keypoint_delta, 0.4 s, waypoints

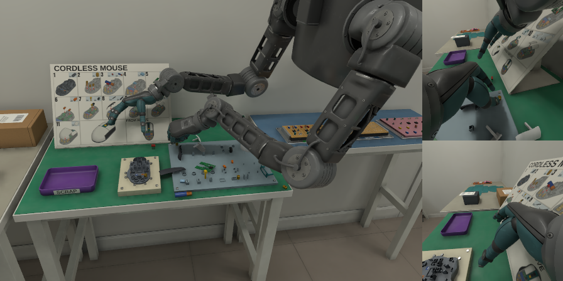R -265 489 926, -20 79 -57, -98 -14 15, 96, tips 15 -12 123, 21 106 124, 4 106 125, -13 107 122. L -95 549 952, -17 86 48, 97 6 24, 9, tips 15 -30 125, 15 -64 125, 7 -43 74, -10 -40 66. Base. Camera 587, 2 50 87, 100 -5 0

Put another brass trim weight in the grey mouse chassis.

R500500500t500500500i500500500r500500500 L496518513504500501495499498t500500500i499500500m500500500r500500500 B500500500
